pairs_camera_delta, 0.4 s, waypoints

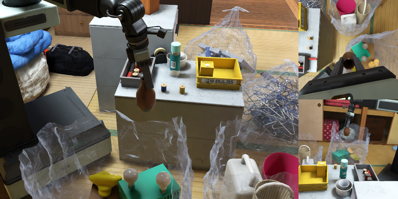R -2 -61 1074, 21 77 60, 15 58 -80, 34. Camera 1343, 0 -81 -59

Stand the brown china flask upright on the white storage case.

position x=+25 y=-89 z=+123 rotation rx=+0.7 ry=-2.4 rz=-1.1 grip=-1
